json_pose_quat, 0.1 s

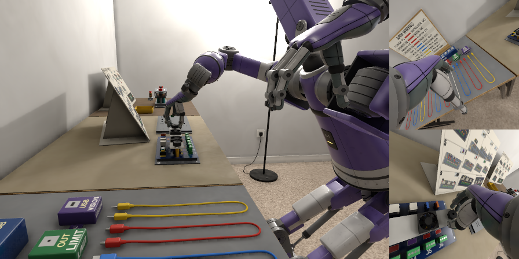R 536 -244 70, 0 0 -100, 75 -66 0, 33, tips 15 23 124, 24 70 125, 6 71 125, -10 40 66. L 348 367 259, 0 0 -100, -100 0 0, 96, tips 15 12 123, 21 -106 124, 4 -106 125, -13 -107 122. Base. Camera 569 740 317, -11 -96 -26, -99 11 1
{"right": {"position": [0.536, -0.244, 0.070], "rotation": [0.001, 0.911, 0.412, -0.003], "gripper": 0.033, "thumb": [0.015, 0.023, 0.124], "index": [0.024, 0.070, 0.125], "middle": [0.006, 0.071, 0.125], "ring": [-0.010, 0.040, 0.066]}, "left": {"position": [0.348, 0.367, 0.259], "rotation": [0.001, 0.706, -0.708, -0.001], "gripper": 0.096, "thumb": [0.015, 0.012, 0.123], "index": [0.021, -0.106, 0.124], "middle": [0.004, -0.106, 0.125], "ring": [-0.013, -0.107, 0.122]}, "base": [0.000, 0.000, 0.000]}

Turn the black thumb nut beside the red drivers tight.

{"right": {"rotation": [-0.002, 0.798, 0.603, -0.002], "gripper": 0.029, "thumb": [0.015, 0.026, 0.124], "index": [0.024, 0.067, 0.125], "middle": [0.006, 0.068, 0.125]}, "left": {"rotation": [0.000, 0.706, -0.708, -0.001]}}
